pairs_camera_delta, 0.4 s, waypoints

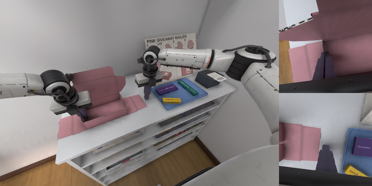R 41 24 608, -4 68 73, 92 -26 29, 0. L -273 114 517, -10 55 83, 92 -26 29, 1. Base. Head -22 42. Camera 447, 0 -74 -67

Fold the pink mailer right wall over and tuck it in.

R: position x=-2 y=-1 z=+2 rotation rx=-0.1 ry=+0.1 rz=+0.0 grip=+1 | L: position x=+0 y=+9 z=+7 rotation rx=-0.5 ry=+0.4 rz=+0.2 grip=-1 | base forward=+0 left=+0 turn_left=+0.0
